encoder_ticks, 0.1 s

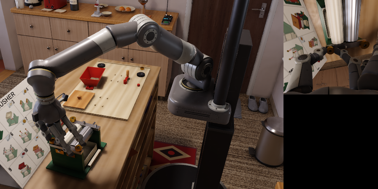R joints -49 50 -7 61 -18 83 -144, 547 507 145, 0 0 -100, -96 29 0, 19, tips 0 -23 175, 30 126 155, 0 19 178, -30 122 159. Torso joints 797. Base. Camera 36 1229 877, 19 -82 -53, -97 -25 4
1486,2612,1974,2738,1839,2992,412,19,0,-23,175,30,126,155,0,19,178,-30,122,159,797,0,0,2048

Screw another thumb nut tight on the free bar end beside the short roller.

1468,2613,1942,2737,1863,2995,570,4,0,-5,169,30,126,155,0,-9,165,-30,126,155,797,0,0,2048
